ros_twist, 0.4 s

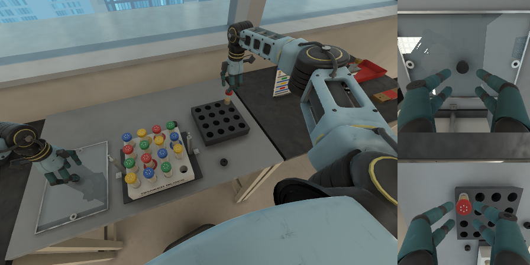R 589 -432 148, 0 0 -100, -99 13 0, 33, tips 19 -25 131, 19 24 131, -19 24 131, -19 -25 131. L 524 270 68, 0 0 -100, 99 -15 0, 43, tips 19 29 131, 19 -30 131, -19 -30 131, -19 30 131. Base. Camera 121 -34 607, 53 -27 -81, -45 -89 0

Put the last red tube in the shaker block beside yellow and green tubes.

right_twist: {linear: {x: 0.000, y: -0.004, z: -0.022}, angular: {x: -0.01, y: 0.01, z: 0.00}}
right_gripper: {position: 0.027}
right_thumb: {thumb_x: -0.001, thumb_y: 0.013, thumb_z: -0.001}
right_index: {index_x: 0.000, index_y: -0.012, index_z: 0.000}
right_middle: {middle_x: 0.000, middle_y: -0.010, middle_z: 0.000}
right_ring: {ring_x: 0.000, ring_y: 0.010, ring_z: 0.000}
left_twist: {linear: {x: 0.000, y: 0.000, z: 0.000}, angular: {x: 0.00, y: 0.00, z: 0.00}}
left_gripper: {position: 0.043}
left_thumb: {thumb_x: 0.000, thumb_y: 0.000, thumb_z: 0.000}
left_index: {index_x: 0.000, index_y: 0.000, index_z: 0.000}
left_middle: {middle_x: 0.000, middle_y: 0.000, middle_z: 0.000}
left_ring: {ring_x: 0.000, ring_y: 0.000, ring_z: 0.000}
cmd_vel: {linear: {x: 0.000, y: 0.000}, angular: {z: 0.000}}
